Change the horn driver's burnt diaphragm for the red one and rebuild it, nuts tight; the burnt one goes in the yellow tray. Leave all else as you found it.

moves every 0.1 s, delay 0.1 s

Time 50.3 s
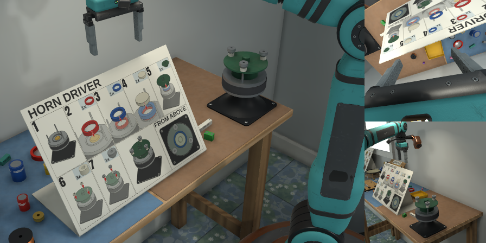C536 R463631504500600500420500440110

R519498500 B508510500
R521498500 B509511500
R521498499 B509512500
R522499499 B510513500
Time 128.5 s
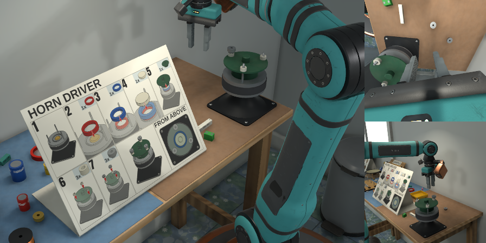C536 R515659559499600500415499552036

R529498508500571500500
R529499508500571500500
R529499508500571500500
R529500508500571499500
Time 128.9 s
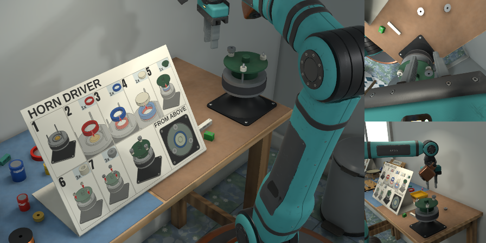C536 R525658562499600500484499599036

R529499508500571499500
R528499507500570500500
R526499506500563500500
R522501505500553500500
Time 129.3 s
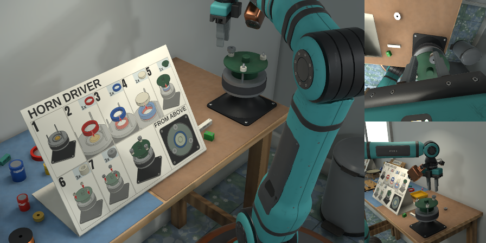C536 R534658565500600501556500583036

R515509504500537500500
R509518502500522500500
R504522500
R502521499500504500500
